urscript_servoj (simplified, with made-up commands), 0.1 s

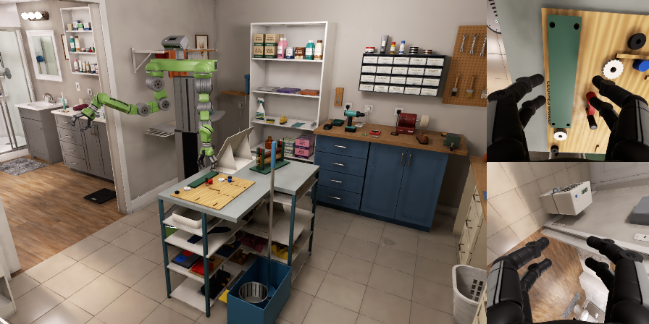R joints 38 -17 86 49 25 -86 25, 547 -555 332, 56 -43 -71, 56 -43 71, 53, tips 19 -34 146, 18 35 146, -18 35 146, -18 -34 146. L joints 23 -3 35 75 128 136 3, 460 355 95, -1 0 -100, 23 97 0, 69, tips 18 43 147, 18 -43 147, -18 -43 146, -18 43 146. Torso joints 821. Base. Camera 2355 1092 896, -91 -23 -35, -25 97 1
right: servoj([0.6576, -0.2943, 1.4991, 0.8525, 0.4439, -1.5067, 0.4326])
right: rq_move(148)
right: set_thumb([0.019, -0.034, 0.146])
right: set_index([0.018, 0.035, 0.146])
right: set_middle([-0.018, 0.035, 0.146])
right: set_ring([-0.018, -0.034, 0.146])
left: servoj([0.3931, -0.0568, 0.6038, 1.3145, 2.2424, 2.3810, 0.0514])
left: rq_move(115)
left: set_thumb([0.018, 0.043, 0.147])
left: set_index([0.018, -0.043, 0.147])
left: set_middle([-0.018, -0.043, 0.146])
left: set_ring([-0.018, 0.043, 0.146])
set_torso([0.821])
set_base([0.000, 0.000, 0.0000])

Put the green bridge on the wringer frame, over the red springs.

right: servoj([0.6580, -0.2961, 1.5001, 0.8540, 0.4446, -1.5070, 0.4323])
right: rq_move(147)
left: servoj([0.3606, -0.0295, 0.5291, 1.3107, 2.3243, 2.2789, 0.1256])
set_base([0.000, 0.000, -0.0001])
